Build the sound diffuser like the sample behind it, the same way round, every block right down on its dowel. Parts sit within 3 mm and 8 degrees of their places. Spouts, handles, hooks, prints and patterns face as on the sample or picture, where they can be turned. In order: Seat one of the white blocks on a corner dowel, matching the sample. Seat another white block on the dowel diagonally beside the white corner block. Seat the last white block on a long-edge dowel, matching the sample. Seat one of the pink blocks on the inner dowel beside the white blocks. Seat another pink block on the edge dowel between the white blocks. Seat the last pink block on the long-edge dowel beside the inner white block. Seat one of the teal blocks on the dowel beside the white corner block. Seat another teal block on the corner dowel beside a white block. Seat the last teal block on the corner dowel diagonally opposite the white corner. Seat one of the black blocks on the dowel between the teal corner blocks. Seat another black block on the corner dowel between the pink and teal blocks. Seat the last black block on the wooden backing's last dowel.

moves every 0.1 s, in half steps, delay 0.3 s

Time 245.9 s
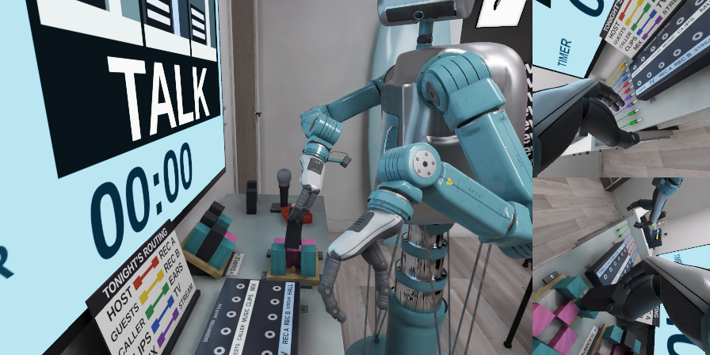C515 R515576442459591505489500401030t515523624i520568625m504568625e540532536 L531579359510594467596500527058t515490624i521417625m504416625e613564389

R502506499
R503512500
R506510501
R507506500499500498500
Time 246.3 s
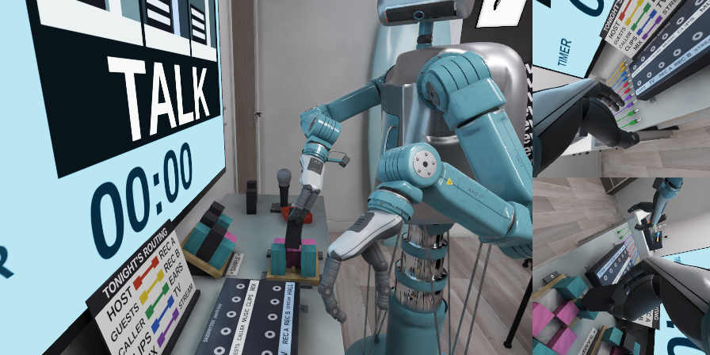C515 R515576442458591503493500400030t515523624i520568625m504568625e540532536 L531579359510594467596500527058t515490624i521417625m504416625e613564389

R502506499500500493500
R493508500499500488500
R493506500
hold
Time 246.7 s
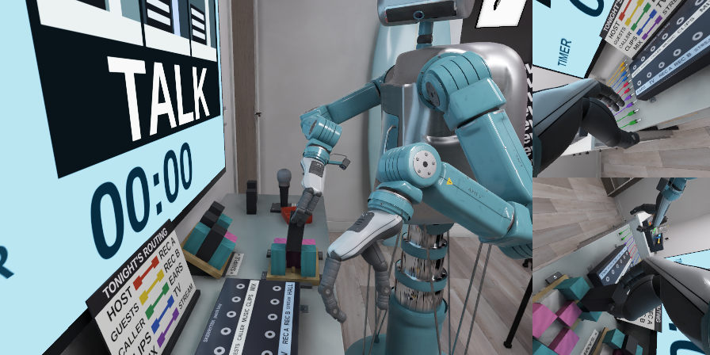C515 R516578442459591503494500400030t515523624i520568625m504568625e540533537 L531579359510594467596500527058t515490624i521417625m504416625e613564389

hold
hold
R493508500498500491500
R486518501498500487500
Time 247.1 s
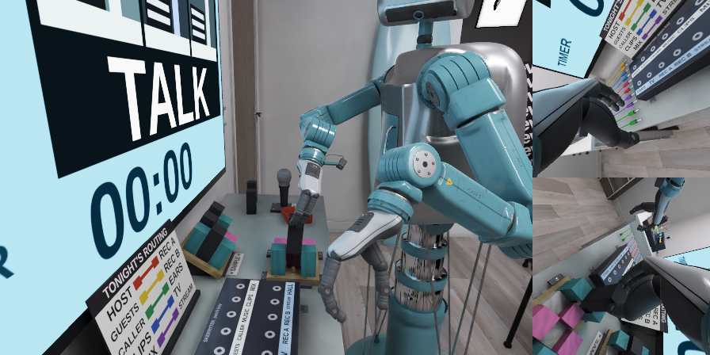C515 R516579442463593502494500400030t515523624i520568625m504568625e540533537 L531579359510594467596500527058t515490624i521417625m504416625e613564389

R487524502499500488500
R496524501e502502499
R500524500
R500524500
